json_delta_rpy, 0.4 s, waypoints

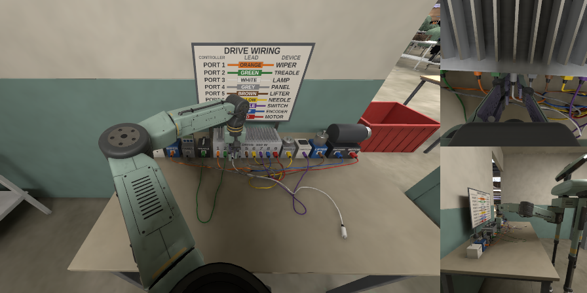R 762 -58 54, 3 0 -100, 4 -100 0, 12. Base. Head 0 40. Camera 241 0 541, 77 0 -64, 0 -100 0

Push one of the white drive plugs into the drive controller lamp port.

{"arm": {"position": {"x": 10.4, "y": -0.3, "z": 0.2}, "rotation": {"roll": 0.0, "pitch": -0.1, "yaw": -0.1}, "grip": 0.00}, "base": {"forward": -0.2, "left": 0.0, "turn_left": 0.0}}
